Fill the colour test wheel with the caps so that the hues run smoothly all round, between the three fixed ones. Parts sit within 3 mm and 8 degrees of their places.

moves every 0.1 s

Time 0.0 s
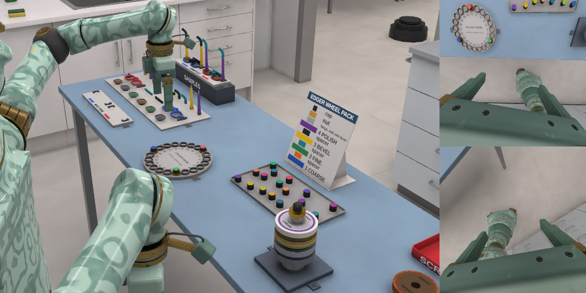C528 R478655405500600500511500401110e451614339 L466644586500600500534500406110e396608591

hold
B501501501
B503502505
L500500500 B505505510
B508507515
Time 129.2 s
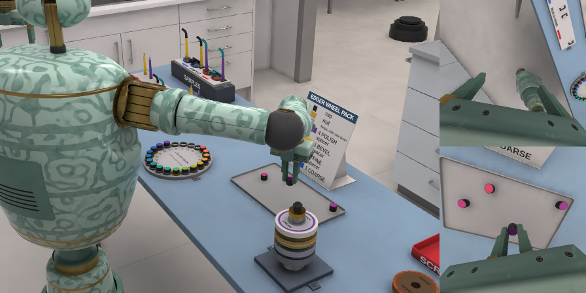C528 R551707593500600501588500452019e538633524 L332644697500600500598500481110e293608640

R459495537500505500500
R458498537500505500500e505509533
R458500537500505500500
R459500537500505500500
R459500537500505501500
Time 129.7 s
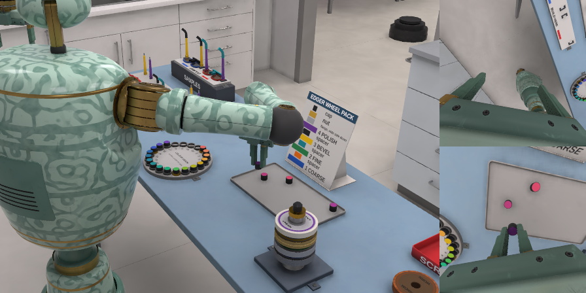C528 R530706612501600500583499444019e540639542 L332644697500600500598500481110e293608640

R459499537501505501500
R459499537501505500500
R459500536500505500500
R458500537500505500500
R458500537501505500500
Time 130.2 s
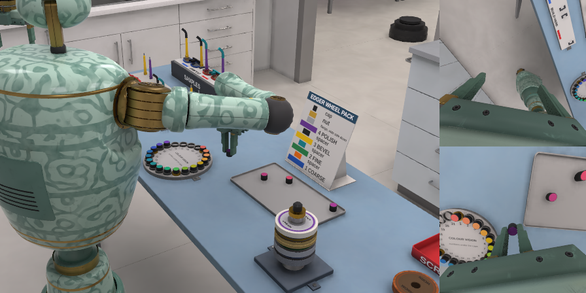C528 R508706632500600499578500437019e536643566 L332644697500600500598500481110e293608640

R459500537501505500500
R459499537501505500500
R459499536500505500500
R459500536500505500500
R459502537501504500500
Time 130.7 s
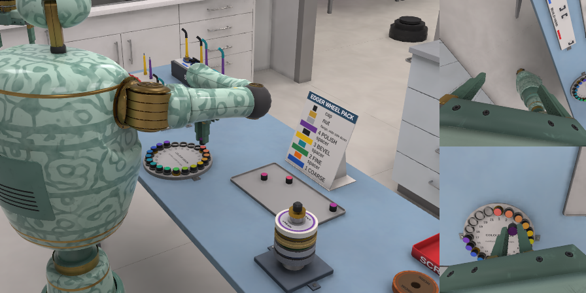C528 R487706651501600499571499430019e524644590 L332644697500600500598500481110e293608640

R459505537501504501500
R461508535501505501500
R466511531501505500500
R472512525501504500500
R480511518501503500500
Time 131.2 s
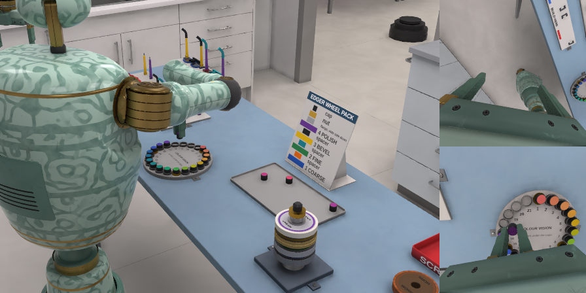C528 R468710669500600499565499424019e505647607 L332644697500600500598500481110e293608640

R488509511501502500500
R495505505
hold
R500500499
hold
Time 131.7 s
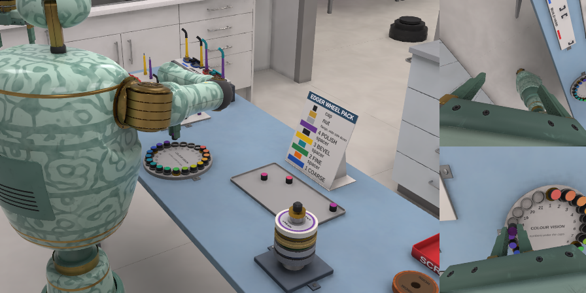C528 R464713672500600500564500423019e501648609 L332644697500600500598500481110e293608640

hold
hold
R501504500
R501509500
R500511500
R499510500
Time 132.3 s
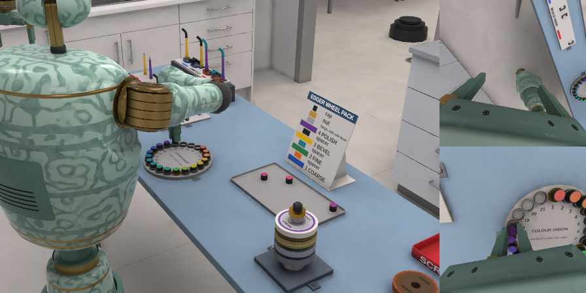C528 R464717672500600500564500423019e500650609 L332644697500600500598500481110e293608640

R500509499
R500508499
R500505500
hold
hold
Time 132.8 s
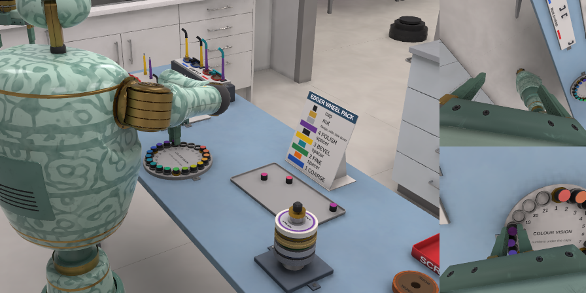C528 R464719672500600500564500423019e499652609 L332644697500600500598500481110e293608640

R500501499500500500513
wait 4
R500499500
hold
hold
hold
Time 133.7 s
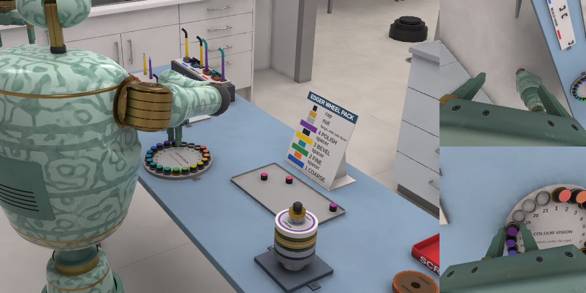C528 R464720672500600500564500423032e499652609 L332644697500600500598500481110e293608640

R500489499
R502478498
R512472491
R522474482500499500500
R534479473500498500500
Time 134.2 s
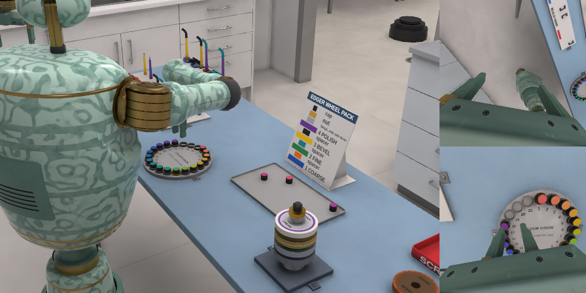C528 R470709667500600501565500424032e506647606 L332644697500600500598500481110e293608640

R542486467500498500500
R546493463499498500500
R547497462499497500500
R547499462
R547500463499498500500
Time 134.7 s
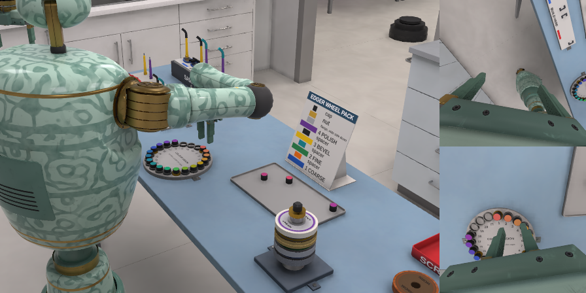C528 R494706648500600501568500427032e526644586 L332644697500600500598500481110e293608640

R547500463499498500500
R547500462499497500500
R547500462499497500500
R546500463500497500500
R546500463500498500500
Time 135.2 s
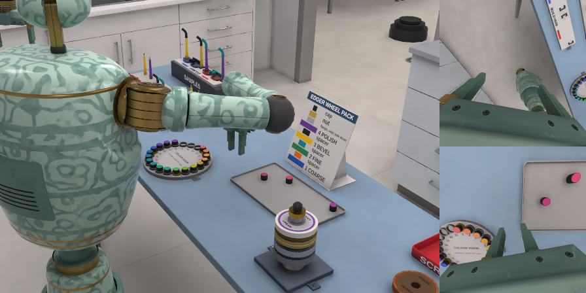C528 R518706629500600501571501430032e538642562 L332644697500600500598500481110e293608640

R546500463499498500500
R546500463499498500500
R546500464500498500500
R546500464500498499500
R546500464500498499500
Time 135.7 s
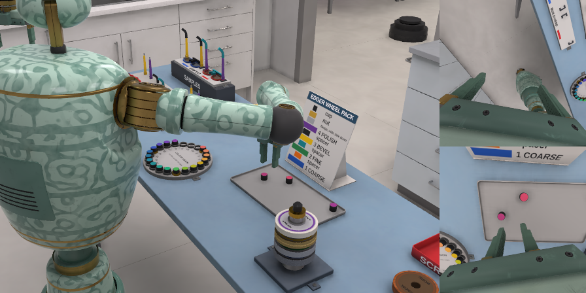C528 R542706610500600501574500433032e540638540 L332644697500600500598500481110e293608640

R546500464500497500500
R546500463499497500500
R546500463
R546503464500498499500
R545508464500497500500
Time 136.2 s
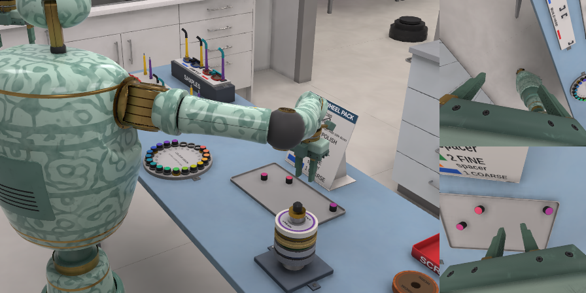C528 R567707591500600500577500436032e539635527 L332644697500600500598500481110e293608640

R543512466
R538515471500498499500
R530517476500498499500
R520515483500498499500
R512511490
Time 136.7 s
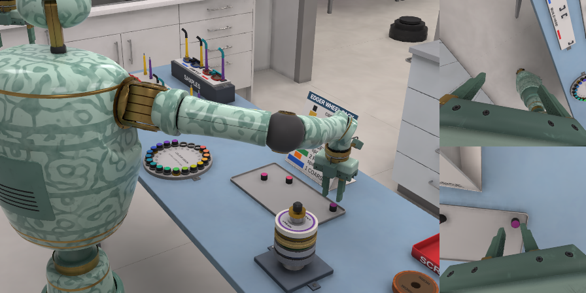C528 R583715578500600500579500439032e538636526 L332644697500600500598500481110e293608640

R506506496
hold
hold
R499500500
R499501500
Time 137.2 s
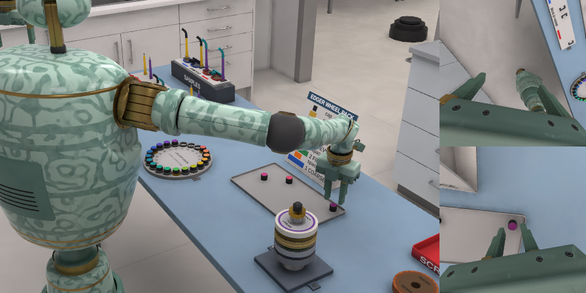C528 R584716578500600500579500439032e538636526 L332644697500600500598500481110e293608640

R500506500
R500511500
R499513500
R499511499
R500506499
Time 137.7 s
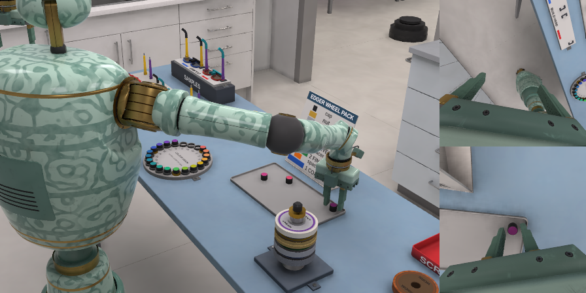C528 R584721578500600500579500439032e539638528 L332644697500600500598500481110e293608640

hold
hold
hold
R499500500500500500468
hold
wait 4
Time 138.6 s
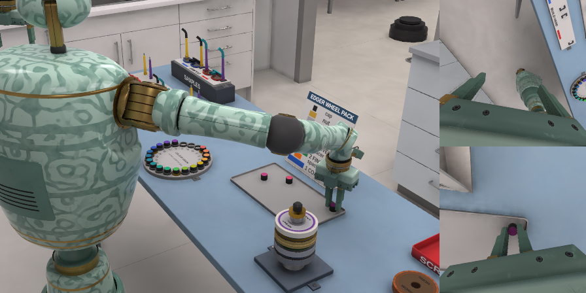C528 R583721578500600500579500439019e539638528 L332644697500600500598500481110e293608640

R500489500
R499478501500499500500
R491471507500495500500
R481471515500490500500
R470476525500485501500
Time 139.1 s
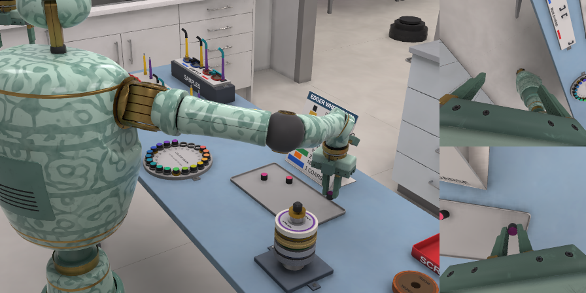C528 R580711581501600500583500445019e538635525 L332644697500600500598500481110e293608640

R463483531500482501500
R458490535500481501500
R457495536500481500500
R456498536500480500500e504504521
R457499536500480500500
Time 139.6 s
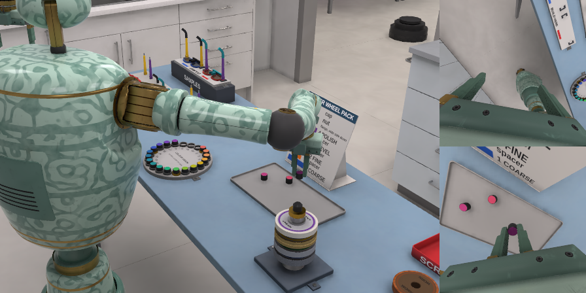C528 R559706599501600500597499476019e539636530 L332644697500600500598500481110e293608640

R457499536500480501500
R456500536500481501500
R457500536500481500500
R457500536500481500500
R457500536500480501500
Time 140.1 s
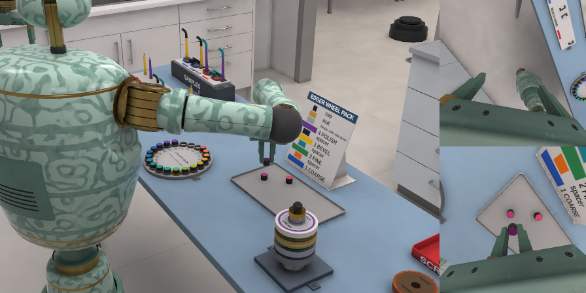C528 R536706618500600500599500511019e540640546 L332644697500600500598500481110e293608640

R456500536501480501500
R457500536501481500500
R457499536501481500500
R457499536500481500500
R456499536500480500500
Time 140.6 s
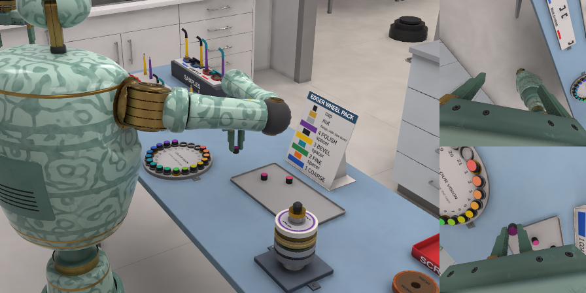C528 R513706637500600500589500545019e535645568 L332644697500600500598500481110e293608640

R456500536500480500500
R457500536501480500500
R457500536501481500500
R457501535501481500500
R457505535501481500500
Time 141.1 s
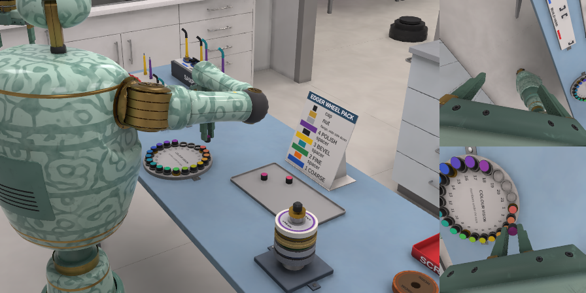C528 R491706656500600500568500574019e522648591 L332644697500600500598500481110e293608640

R459509535501481500500
R464511530500482501500
R470512524500483500500
R479511517501487500500
R487509511501492500500
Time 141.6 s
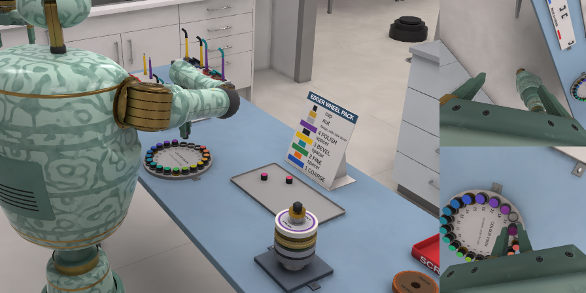C528 R473712670500600499542500591019e505652605 L332644697500600500598500481110e293608640

R495505505501496501500
hold
hold
hold
R500504499
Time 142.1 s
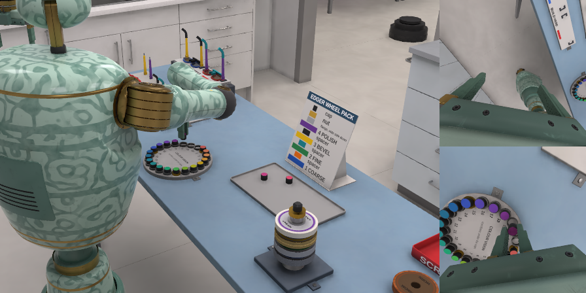C528 R472713672500600500538500592019e503654606 L332644697500600500598500481110e293608640

R501509498
R501511499
R501510499
R500509499
R499508499
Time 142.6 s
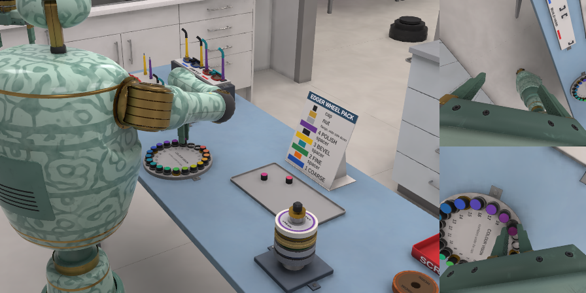C528 R472718671499600500538500592019e502656605 L332644697500600500598500481110e293608640

R500506499
hold
hold
hold
R501500499500500499513
hold
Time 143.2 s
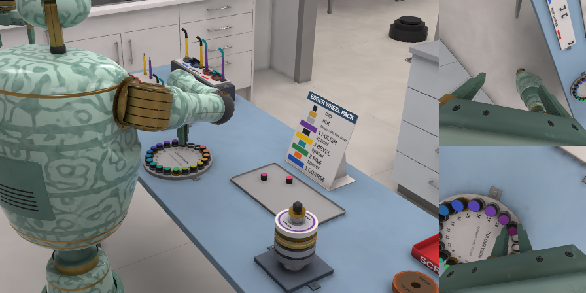C528 R472719672500600501538500592021e502657605 L332644697500600500598500481110e293608640

hold
hold
hold
hold
R500489500
R502479499
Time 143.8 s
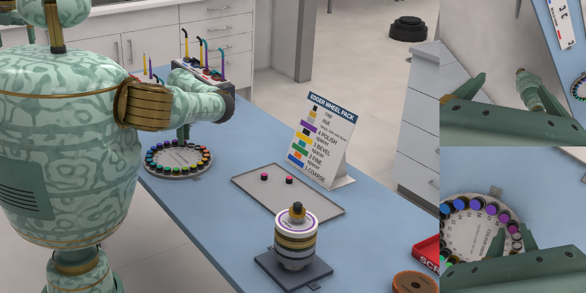C528 R472717671500600500538500592032e502656605 L332644697500600500598500481110e293608640

R510473492500503500500
R520475483499506500500
R531480475500509500500
R539486469500511500500
R543492466499512500500
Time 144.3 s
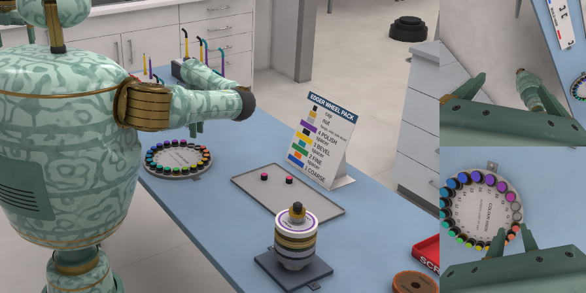C528 R486706661500600501551499586032e516650597 L332644697500600500598500481110e293608640

R543496465499513501500
R543499465499513501500
R544499465499512500500
R544500465500512500500
R543500465500512500500
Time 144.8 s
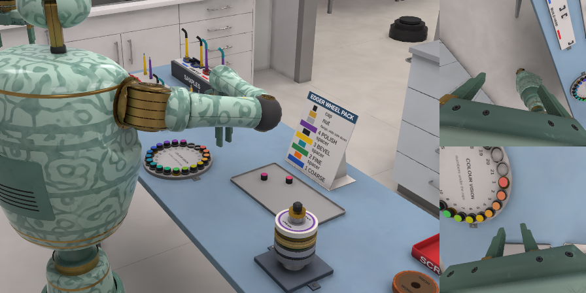C528 R508706643500600501569500573032e531647576 L332644697500600500598500481110e293608640

R543502465499512500500
R542503465499512500500
R542508466499512500500
R540513467500512500500
R535516472500512499500
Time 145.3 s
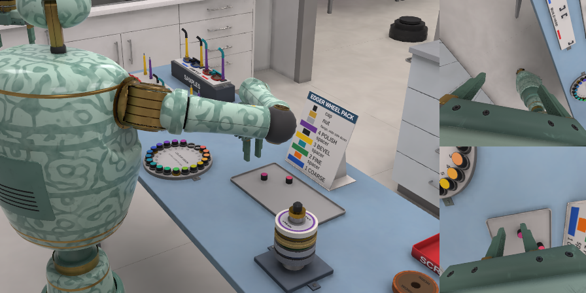C528 R530710625500600500583500556032e538645555 L332644697500600500598500481110e293608640

R528516477500510499500
R519514485500508500500
R512510490500505500500
R506505495
hold
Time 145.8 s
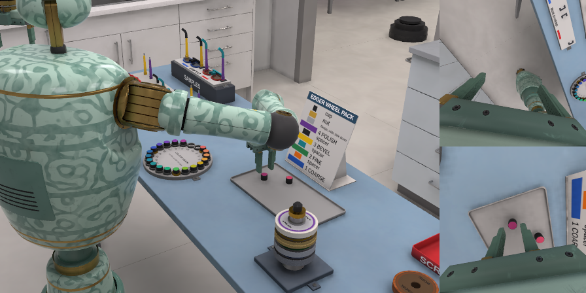C528 R538716619500600501588500548032e539646548 L332644697500600500598500481110e293608640

R500500500
hold
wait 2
R499506500500501500500
R499512501
R500514501
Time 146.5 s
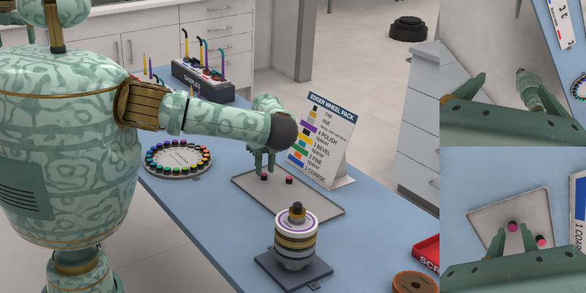C528 R538719620500600500588500547032e538647548 L332644697500600500598500481110e293608640

R500511500
R500507499
hold
hold
hold
R500499500500500500468
